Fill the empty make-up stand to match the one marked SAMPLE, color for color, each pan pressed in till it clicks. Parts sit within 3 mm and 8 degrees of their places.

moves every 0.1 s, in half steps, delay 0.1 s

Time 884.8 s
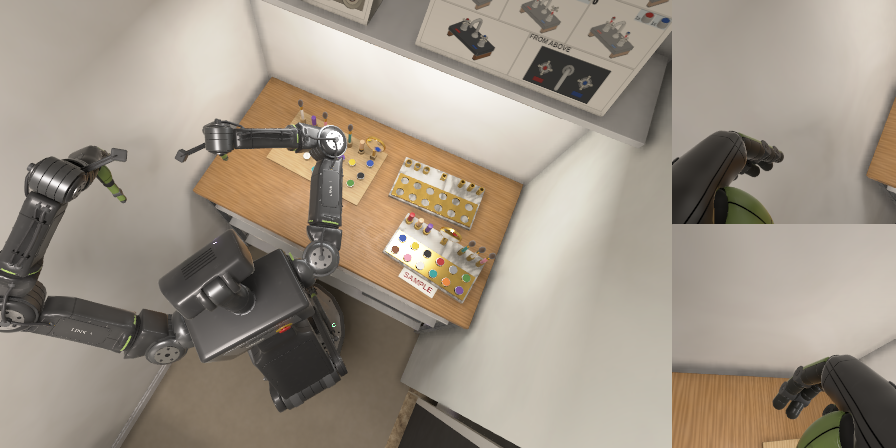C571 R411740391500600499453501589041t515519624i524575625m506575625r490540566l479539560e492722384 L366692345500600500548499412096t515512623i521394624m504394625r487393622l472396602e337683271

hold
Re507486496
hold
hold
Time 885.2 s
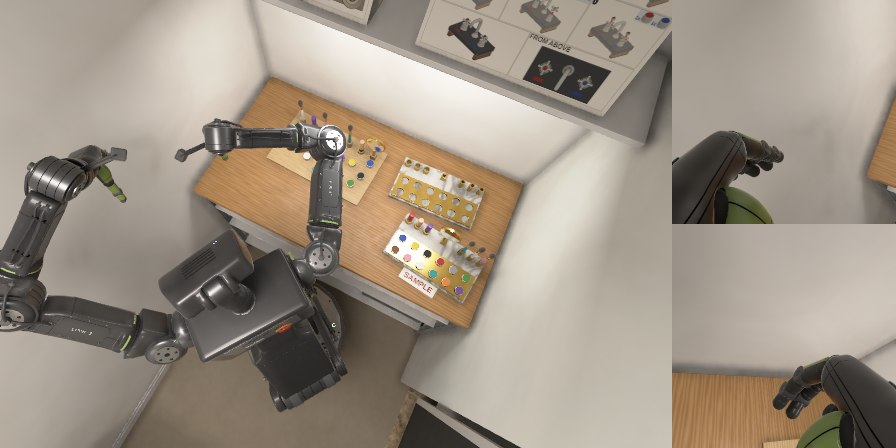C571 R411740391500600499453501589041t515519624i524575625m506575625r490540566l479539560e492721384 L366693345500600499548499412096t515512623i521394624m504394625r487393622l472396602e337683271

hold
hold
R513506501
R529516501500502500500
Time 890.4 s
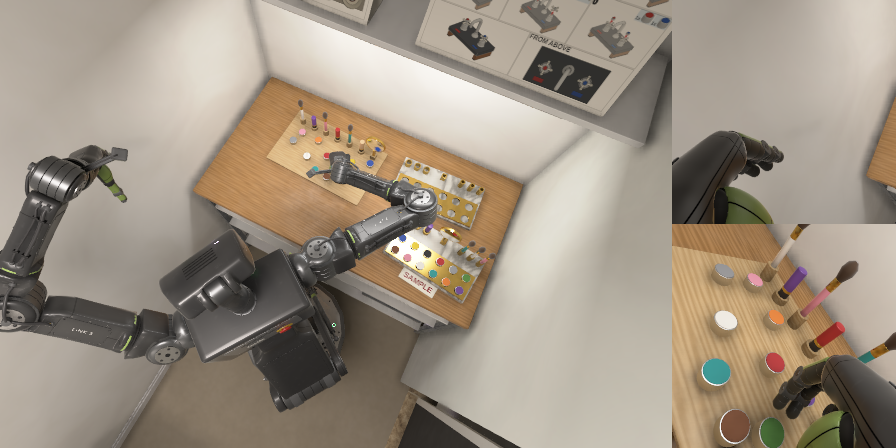C571 R497816410500600500493500600041t515519624i524575625m506575625r490540566l479539560e557740343 L366692345500600499548499412096t515512623i521394624m504394625r487393622l472396602e337683271

R498516501
R499508498
hold
hold
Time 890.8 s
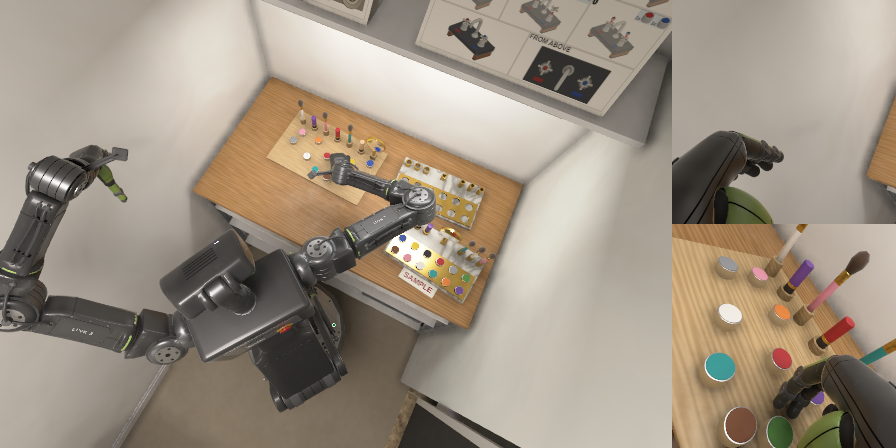C571 R497820411500600500492500600041t515519624i524575625m506575625r490540566l479539560e556741345 L366692345500600499548499412096t515512623i521394624m504394625r487393622l472396602e337683271

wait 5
Rt500512500i500488500m500488500
hold
Rt500505500i500494500m500495500
Rt500504499i500500499m500499499r500500499l500500499
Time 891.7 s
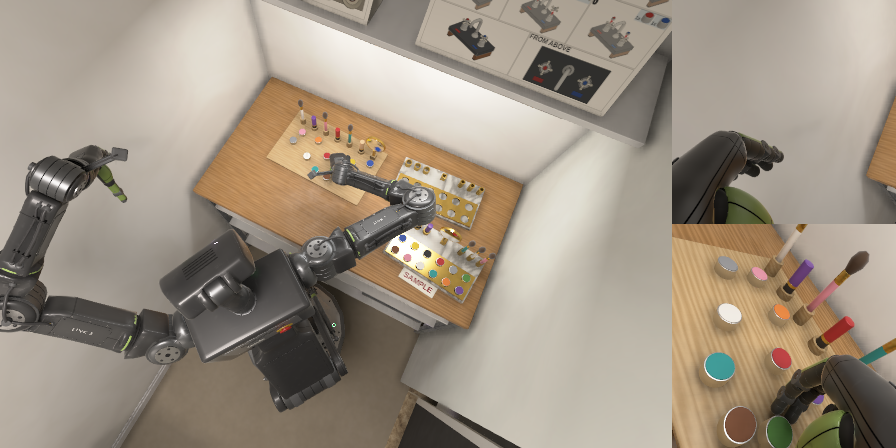C571 R497820411500600500492500600025t515526625i524566626m506567626r490540566l479539560e556741345 L366692345500600499548499412096t515512623i521394624m504394625r487393622l472396602e337683271

Rt500509498i499499499m500498498r500500497l500500497
Rt501512497i499496499m500496498l501500497
R501490496t501510497m500495498r500500497
R503476495t501510498i499494499m500493498r500500497l501501498
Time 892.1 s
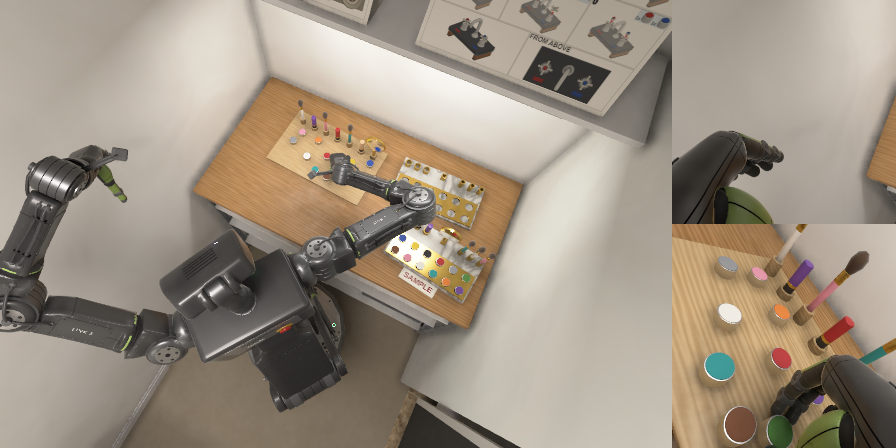C571 R497820411500600500492500600024t515528624i523567625m506568625r490540564l479539557e556741345 L366692345500600499548499412096t515512623i521394624m504394625r487393622l472396602e337683271

R523460492500502500500l501501498
R552452484500506500500t500510498r500500497l500500498
R578458475500508500500r500500497l500500498e533482423
R596472471500510500500
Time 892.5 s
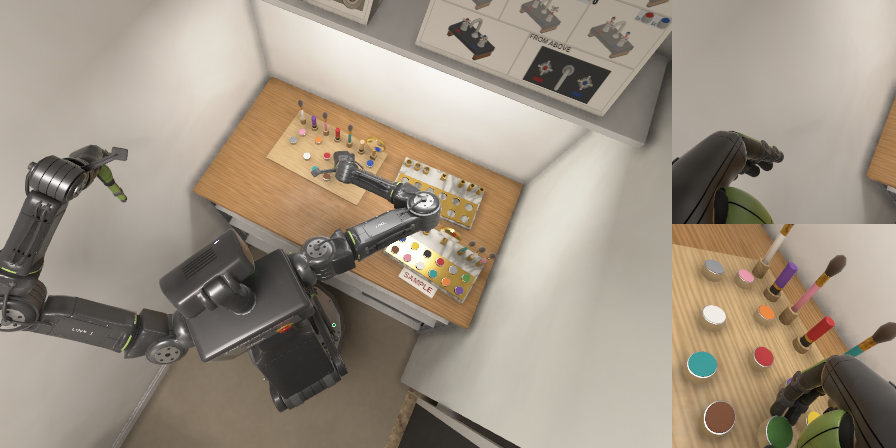C571 R501814410500600500493500600024t516528624i523566625m506567625r490540561l479540555e560738338 L366693345500600499548499412096t515512623i521394624m504394625r487393622l472396602e337683271

R603486469500512500500t500511497m500495498r500501498l500501498
R605496468500514500500
R605498468500514500500
R606498470500514500500r500501498l500501499
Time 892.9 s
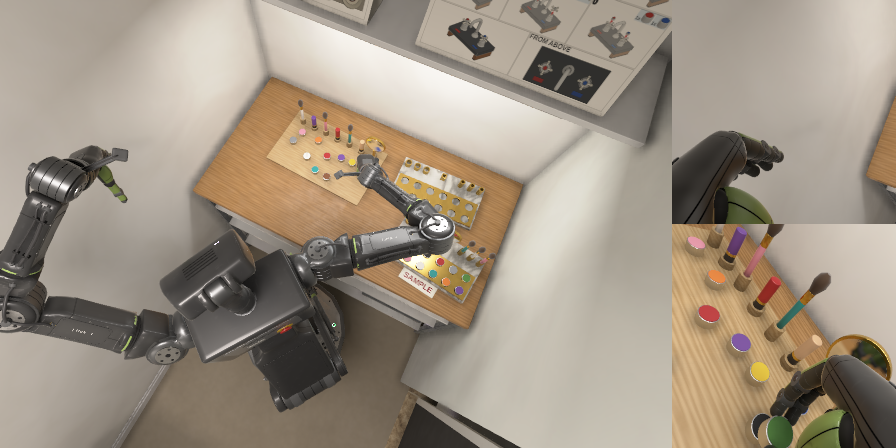C571 R522809404500600500502500600024t515528624i523566625m506567625r490540558l479541553e565733320 L366692345500600499548499412096t515512623i521394624m504394625r487393622l472396602e337683271

R604498470500514500500
R604498470500514500500e499478449
R606498470500514500500r499502499l500500499e496476455
R606498470499512498500e495476466
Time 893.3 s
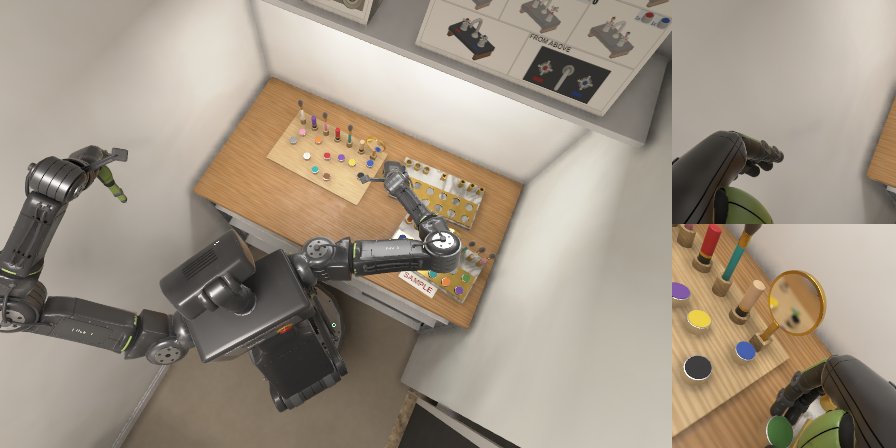C571 R547809397499600500514500599024t515528624i523566625m506567625r490541556l478542551e565728307 L366692345500600499548499412096t515512623i521394624m504394625r487393622l472396602e337683271

R604498470499512498500
R604498470500514500500
R606498470500514500500
R604498470500514500500e501512481
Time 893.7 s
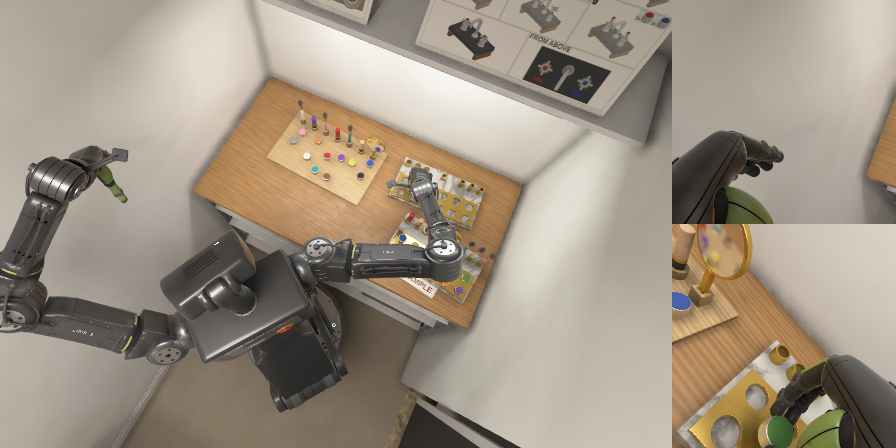C571 R571809390500600500523500597024t515528624i523566625m506567625r490543556l478542551e564722301 L366692345500600500548500412096t515512623i521394624m504394625r487393622l472396602e337683271

R604498470500514500500
R604498470500512500500
R604498470500512500500
R602498471499514498500
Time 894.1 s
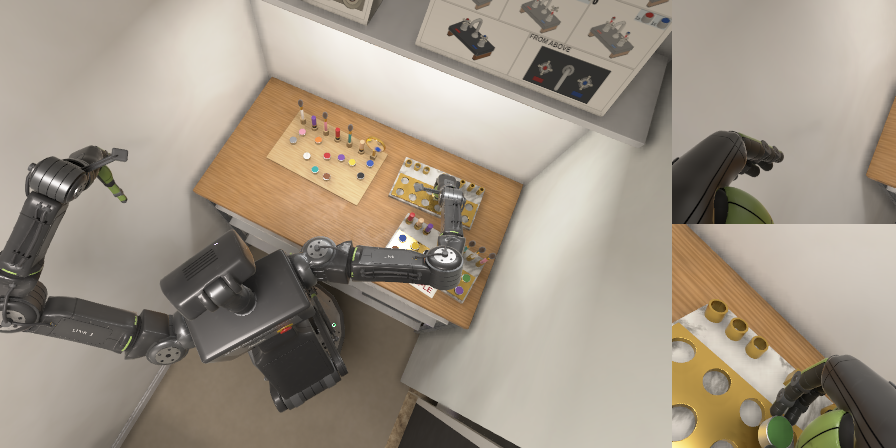C571 R594809383500600500533500594024t515528624i523566625m506567625r490543556l478542551e564728297 L366692345500600500548499412096t515512623i521394624m504394625r487393622l472396602e337683271

R600500472499512498500
R596506473499510498500
R577512480
R548516487
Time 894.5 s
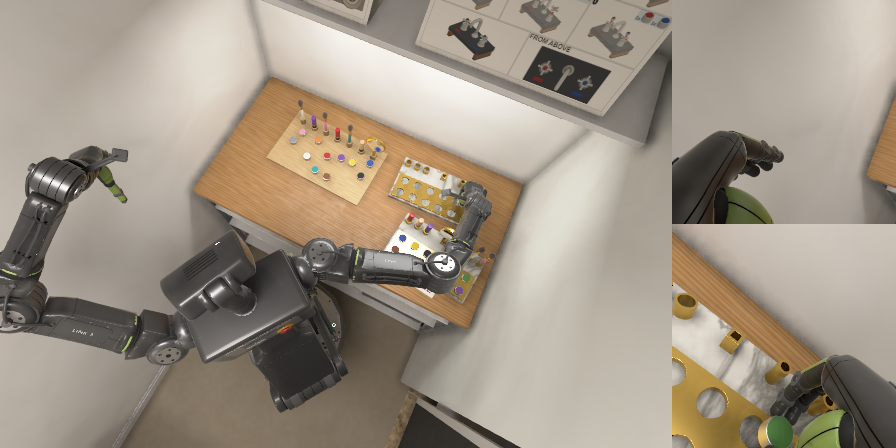C571 R616810377500600500542500591024t515528624i523566625m506567625r490543556l478542551e565739297 L366692344500600500548500412096t515512623i521394624m504394625r487393622l472396602e337683271

R521512494
R505504497
hold
hold
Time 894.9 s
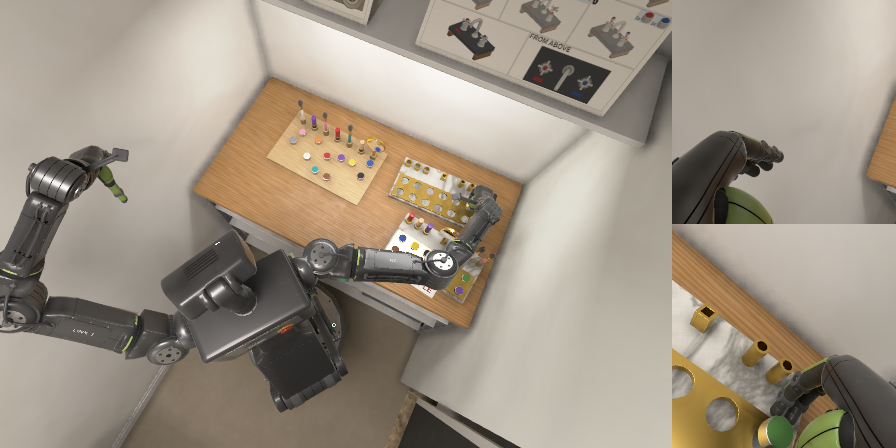C571 R623813375500600500542500591024t515528624i523566625m506567625r490543556l478542551e565744300 L366692345500600500548500412096t515512623i521394624m504394625r487393622l472396602e337683271

hold
hold
hold
R497498503
hold
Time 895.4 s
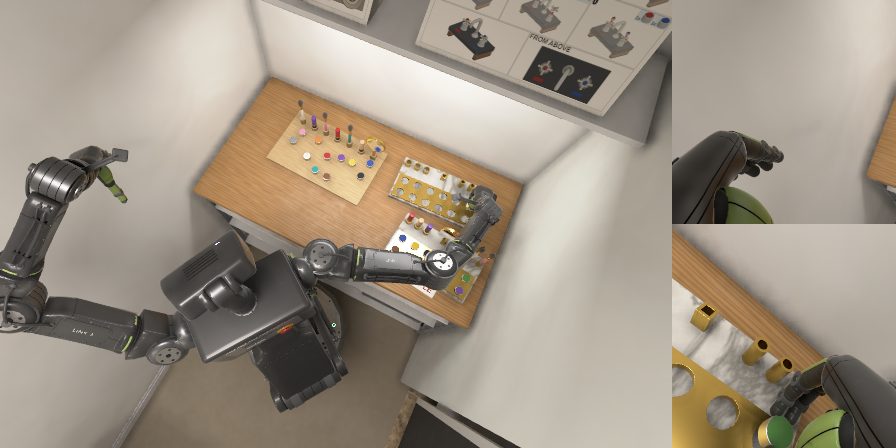C571 R623813375500600500542500591024t515528624i523566625m506567625r490543556l478542551e565744299 L366692344500600500548500412096t515512623i521394624m504394625r487393622l472396602e337683271

R497496503
hold
hold
R498498499
R497500495
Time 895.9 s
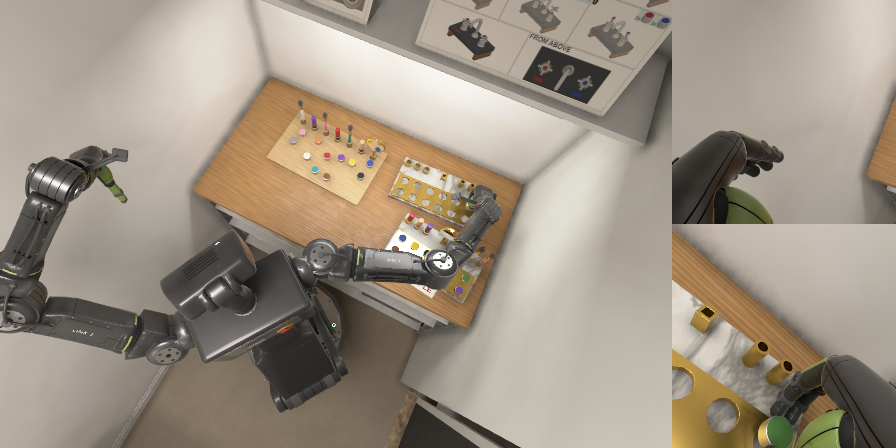C571 R623813375500600500542500591024t515528624i523566625m506567625r490543556l478542551e566744300 L366692344500600500548500412096t515512623i521394624m504394625r487393622l472396602e337683271

R496500491501500502500
R497500490
R498502494
R497506497
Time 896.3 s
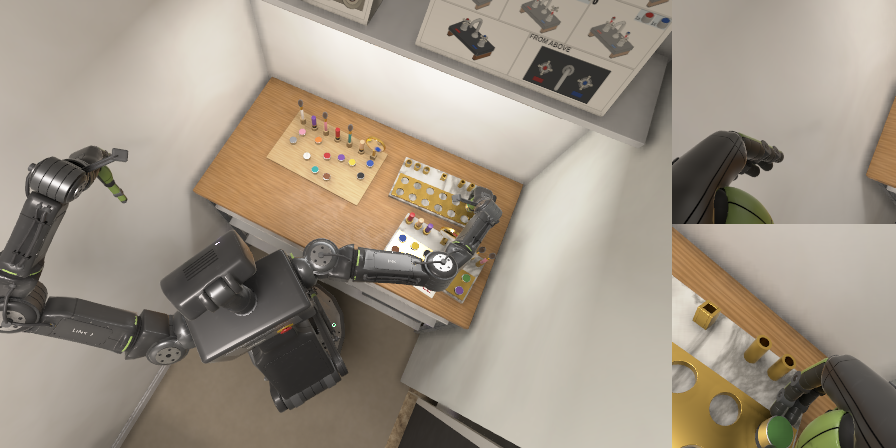C571 R623814374500600500542500591024t515528624i523566625m506567625r490543556l478542551e565744299 L366692344500600500548500412096t515512623i521394624m504394625r487393622l472396602e337683271

R496506499
R498504501
R498502501
hold
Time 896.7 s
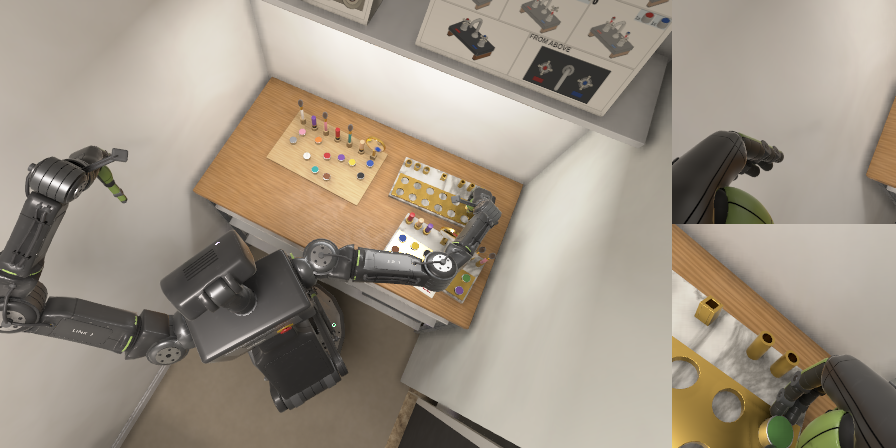C571 R623816374499600500542500591023t515528624i523566625m506567625r490543556l478542551e565745299 L366692344500600500548500412096t515512623i521394624m504394625r487393622l472396602e337683271

hold
Rt500509498i500496499m500495499
Rt500504499i500498499m500498499
Rt500499500i500501500m500501500
Rt500497500i500503500m500503500
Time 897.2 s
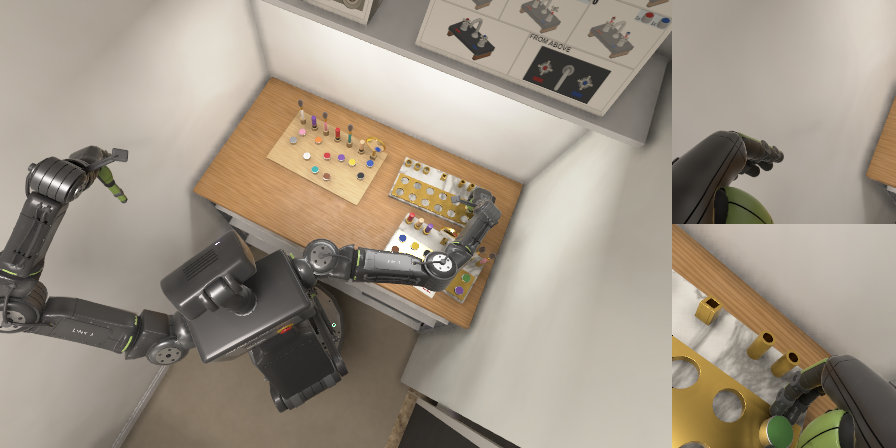C571 R623816374499600500542500591024t515528624i524566625m506567625r490543556l478542551e565746299 L366692344500600500548500412096t515512623i521394624m504394625r487393622l472396602e337683271

Rt500496500i500505500m500504500
Rt500492500i500508500m500507500r500499502l500499501
Rt500494500i500506500m500505500r500498506l501498506
Ri500503500r500499505l500499504
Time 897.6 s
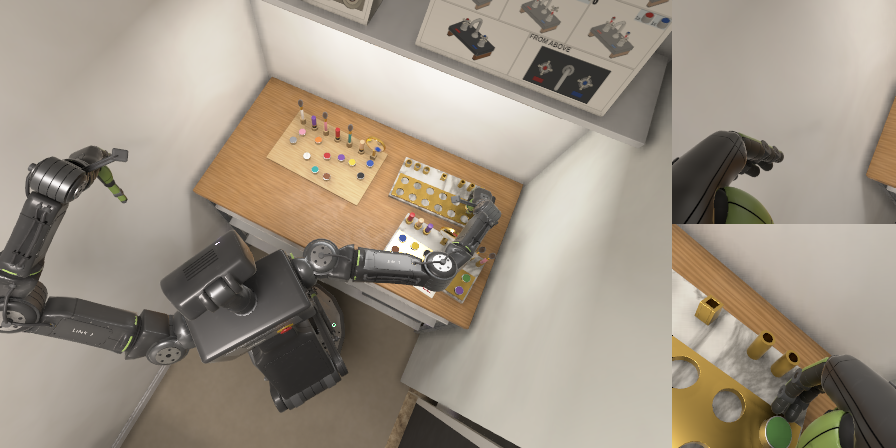C571 R623816374499600500542500591034t515523624i524572625m506572625r490543556l478541551e565746299 L366692344500600500548500412096t515512623i521394624m504394625r487393622l472396602e337683271

Rr500499503l501499503
R496488499r500498504l500500502
R495476495498500501500
R489474482490500503500
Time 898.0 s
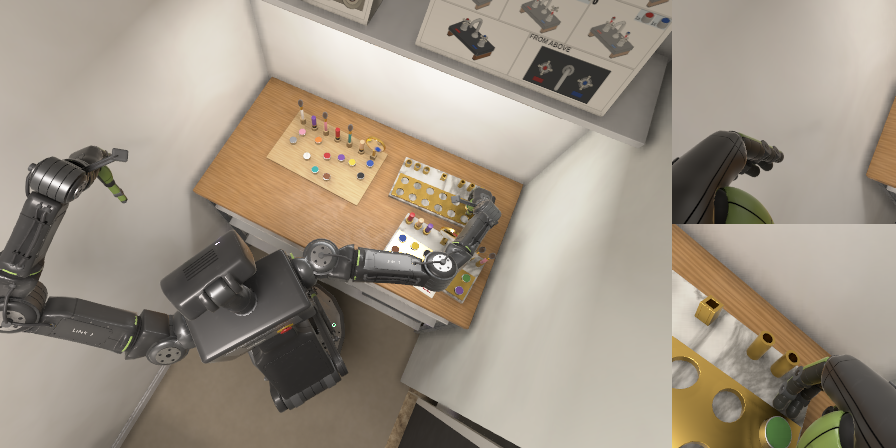C571 R623815374499600500542500591040t515519624i524575625m506575625r490541562l478539556e565745299 L366692344500600500548500412096t515512623i521394624m504394625r487393622l472396602e337683271

R482482470483500507500r500500502l501500502
R485496473484500508500
R490510486491500504500r500501501
R495518495r500501501l500500501
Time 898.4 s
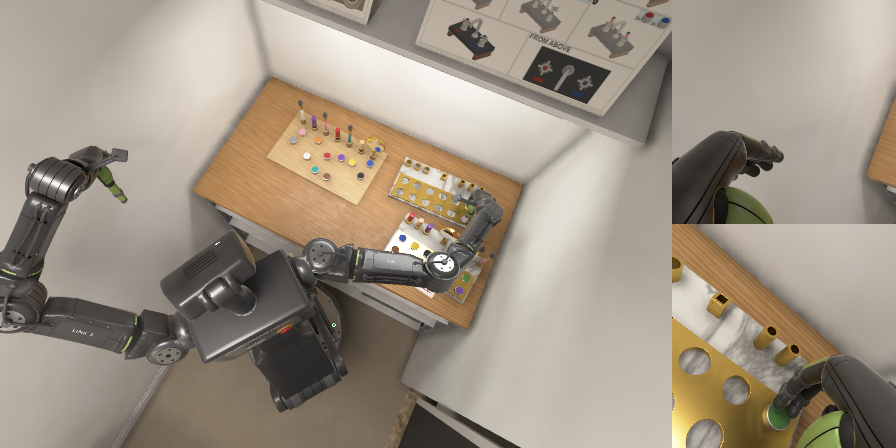C571 R620812368496599491542510590041t515519624i524575625m506575625r490539565l479540558e565740297 L366692344500600500548500412096t515512623i521394624m504394625r487393622l472396602e337683271

R496520499
R497520497
hold
R497518497i501502501
